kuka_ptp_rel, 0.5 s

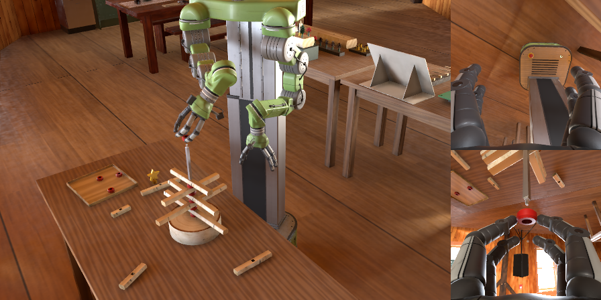R joints -40 66 15 36 84 139 106, 663 78 413, 44 -47 -76, 73 68 -1, 27, tips 18 -20 147, 18 23 146, -18 18 146, -18 -18 146. L joints -9 -52 41 118 128 137 -133, 252 174 90, 0 0 -100, 0 -100 0, 126, tips 18 74 147, 18 -74 147, -18 -74 147, -18 74 147. Torso joints 734. Base. Camera 1846 910 1131, -76 -43 -48, -46 88 -6

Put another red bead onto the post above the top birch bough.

R: PTP_REL {A1 -0.12, A2 0.61, A3 -0.50, A4 -0.43, A5 0.24, A6 -0.31, A7 0.51}
R: GRIP(11.4)
R: SET_thumb({thumb_x 0.0, thumb_y 1.6, thumb_z -0.6})
R: SET_index({index_x 0.0, index_y -3.4, index_z -0.8})
R: SET_middle({middle_x 0.0, middle_y -3.2, middle_z -1.0})
R: SET_ring({ring_x 0.0, ring_y 3.2, ring_z -1.0})
L: PTP_REL {A1 0.18, A2 -0.01, A3 -0.01, A4 0.00, A5 0.07, A6 -0.05, A7 -0.14}
